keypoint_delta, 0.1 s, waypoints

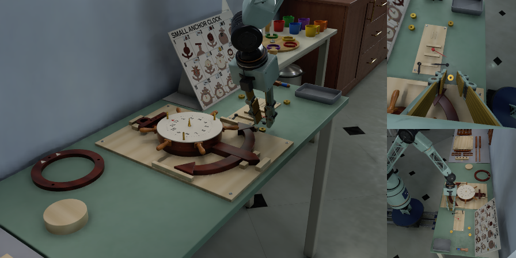R 216 618 1256, 23 92 31, 80 0 -60, 34. Base. Camera 657, -1 46 89, 100 1 0

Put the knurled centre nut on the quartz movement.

R515480521468517458468516458 B500500500
